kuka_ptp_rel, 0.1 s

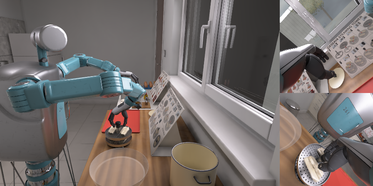R joints 109 7 -118 71 -36 83 56, 442 -29 120, 0 7 -100, -99 16 2, 41, tips 15 18 125, 21 74 125, 4 75 125. L joints 127 67 -116 122 -137 39 -115, 577 241 271, 42 -13 -90, -86 26 -44, 44, tips 15 -17 124, 21 -76 125, 4 -76 125. Torso joints 242. Base. Camera 341 -912 573, 23 93 -29, 97 -24 1

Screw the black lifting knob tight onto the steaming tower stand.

R: PTP_REL {A1 -0.03, A2 0.14, A3 0.01, A4 0.14, A5 0.01, A6 -0.04, A7 -0.10}
R: GRIP(37.0)
R: SET_thumb({thumb_x 0.0, thumb_y 3.0, thumb_z 0.0})
R: SET_index({index_x -0.4, index_y -2.4, index_z 0.0})
R: SET_middle({middle_x -0.9, middle_y -3.0, middle_z 0.1})
L: GRIP(43.8)
